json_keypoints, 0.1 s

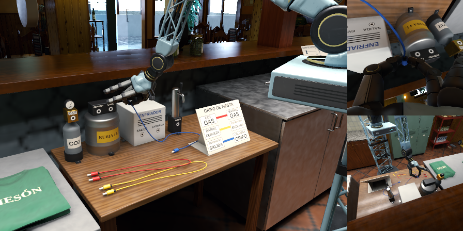R 866 32 264, 63 5 -77, 29 91 30, 10, tips 0 -19 175, 30 127 155, 0 14 175, -30 125 157. Base. Camera -38 1040 716, 51 -78 -36, -83 -55 3
{"arm": {"points": [790.2, 26.1, 357.0, 861.3, 18.7, 259.4, 870.3, 46.2, 268.6], "thumb": [0.0, -19.3, 175.3], "index": [30.3, 126.8, 155.0], "middle": [0.0, 14.3, 175.0], "ring": [-30.3, 125.1, 156.7]}, "base": [0.0, 0.0, 0.000]}

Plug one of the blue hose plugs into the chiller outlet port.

{"arm": {"points": [746.2, 0.8, 325.8, 818.5, -0.3, 229.5, 824.7, 17.5, 236.0], "thumb": [0.0, 13.3, 158.7], "index": [30.3, 126.8, 155.1], "middle": [0.0, -27.6, 150.3], "ring": [-30.3, 126.3, 155.5]}}
